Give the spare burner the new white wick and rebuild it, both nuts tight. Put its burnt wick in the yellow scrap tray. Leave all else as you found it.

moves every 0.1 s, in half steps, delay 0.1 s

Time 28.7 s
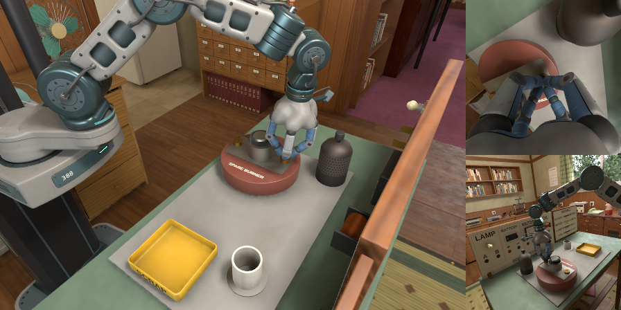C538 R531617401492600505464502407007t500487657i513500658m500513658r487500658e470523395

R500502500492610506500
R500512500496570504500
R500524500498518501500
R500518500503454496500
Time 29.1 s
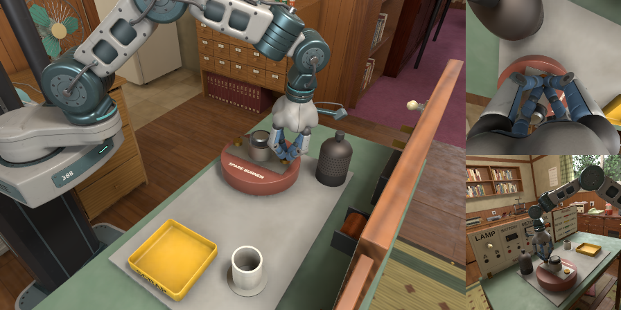C538 R531618401493600505411496455007t500487657i513500658m500513658r487500658e470524398

R500512500506406495500
R500512500507384496500
R499512498507380496500e504506480
R499512498508378494500
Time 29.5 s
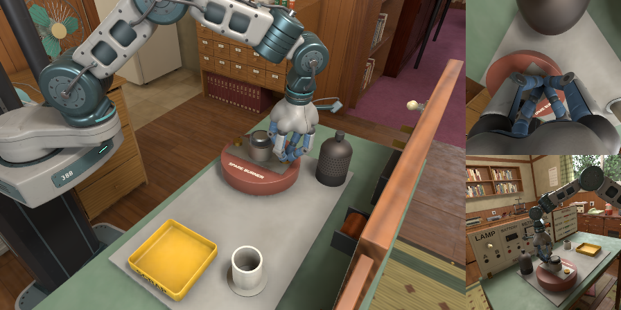C538 R531619401493600505447500415008t500487657i513500657m500514658r487500657e470524397

R499512498508378494500m500498500
R499512498509380496500
R501512497509380496500
R501512497509378496500
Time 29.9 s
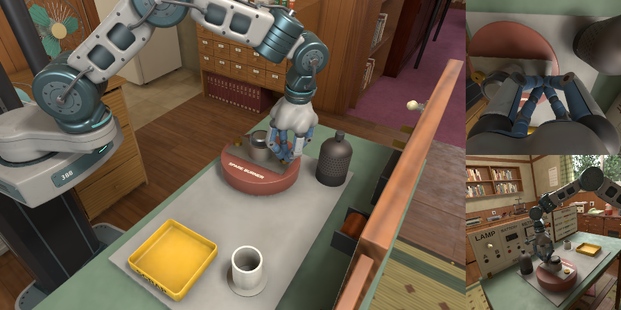C538 R531619401493600504531506405007t500487657i513500658m500513658r487500657e470524393

R499512498509378496500r500500501
R501512497511378495500
R501512497511380495500m500499499
R502512499509380496500
